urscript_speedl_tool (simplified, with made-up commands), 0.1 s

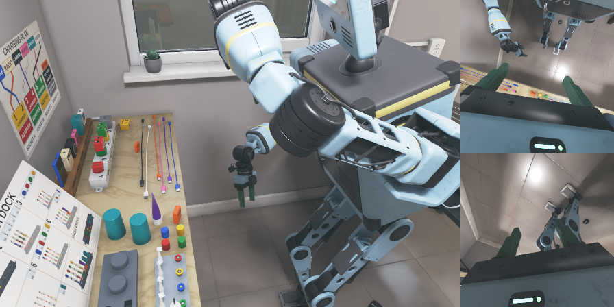R 92 936 970, 11 90 -42, 57 29 77, 70. L 58 317 753, 28 93 25, 28 16 -95, 110. Base. Camera 1580, 1 58 82, 100 -2 0

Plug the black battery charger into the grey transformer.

right: speedl(in_tool([-0.021, 0.102, 0.068, 0.07, 0.02, 0.92]), a=5)
right: rq_move(93)
left: speedl(in_tool([0.000, 0.000, 0.000, 0.00, 0.00, 0.00]), a=5)
left: rq_move(0)
set_base([0.000, 0.000, 0.00])
